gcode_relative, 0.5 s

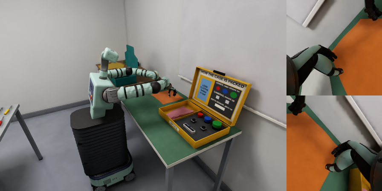R 712 -90 853, 0 0 -100, 100 2 0, 35, tips 12 15 104, 18 63 105, 4 63 105. L 712 83 855, 0 1 -100, -100 -1 0, 35, tips 12 -15 105, 18 -63 105, 3 -64 105. Base. Camera -78 -1195 1556, 35 82 -46, 91 -42 -4

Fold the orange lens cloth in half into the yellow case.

T1 G91 G1 X3.4 Y-1.3 Z-28.6 A0.2 B0.3 C1.0 S35.6
T2 G91 G1 X-0.4 Y-2.0 Z-28.1 A-0.1 B-0.1 C0.9 S35.3
